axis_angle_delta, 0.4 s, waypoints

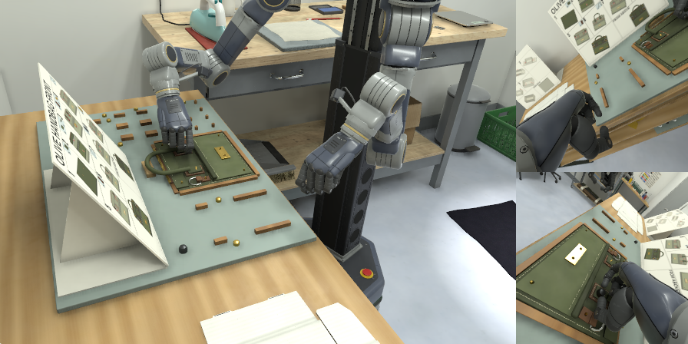R 478 -124 23, 0 -1 -100, 35 94 -1, 9, tips 16 32 105, 20 67 107, 6 45 70, -10 41 62, -22 41 56. L 418 272 75, 0 0 -100, -97 26 0, 10, tips 18 -29 107, 17 -65 108, 7 -43 74, -10 -40 66, -21 -39 60. Base. Camera 1077 735 640, -60 -58 -55, -72 70 4

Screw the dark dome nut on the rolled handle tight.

right position: 0.0 0.0 0.0; gripper: 0.0; thumb: -0.6 1.0 -0.1; index: 0.7 -1.0 -0.2; middle: 0.0 0.0 0.0; ring: 0.0 0.0 0.0; little: 0.0 0.0 0.0
left position: 0.0 0.0 0.0; gripper: 1.0; thumb: 0.0 0.0 0.0; index: 0.0 0.0 0.0; middle: 0.0 0.0 0.0; ring: 0.0 0.0 0.0; little: 0.0 0.0 0.0
base: 0.0 0.0 0.0
